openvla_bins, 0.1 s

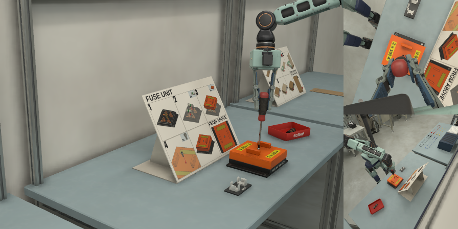R 313 -36 1506, -4 100 3, -100 -4 0, 28. Base. Camera 610, 2 -96 -29

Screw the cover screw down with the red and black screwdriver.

129 128 127 127 168 141 35 128 128 128
